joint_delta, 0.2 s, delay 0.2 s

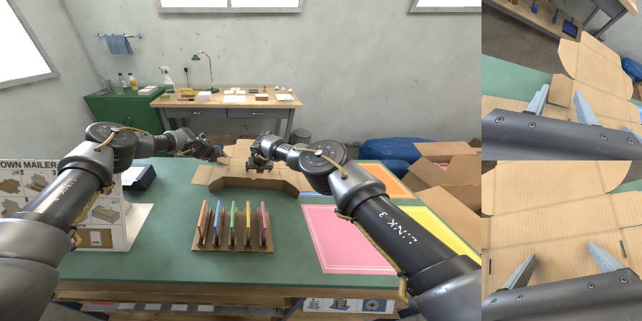R joints 90 -12 -125 36 -48 3 -35, 762 -15 18, 51 4 -86, 8 -100 0, 100. L joints 93 20 -122 61 -23 -5 -33, 809 192 51, 68 -23 -70, 1 -95 32, 48. Torso joints 714. Base. Head 6 38. Camera 128 9 563, 79 8 -61, 10 -99 0

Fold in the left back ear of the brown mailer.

R468475478429507542481501 L462491503456531520485499 T499 B500500499
